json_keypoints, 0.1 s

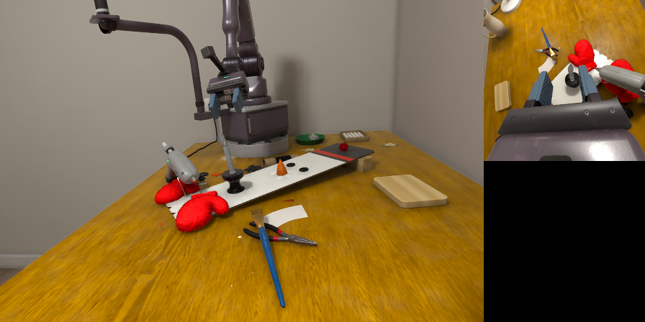R 277 -300 960, 61 -59 -53, -74 -66 -13, 46. Camera 856 -661 1023, -80 54 -28, 58 81 -10
{"arm": {"points": [203.9, -230.1, 1024.4, 301.6, -278.6, 964.6, 252.4, -322.2, 956.2]}}

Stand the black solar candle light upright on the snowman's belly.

{"done": true}
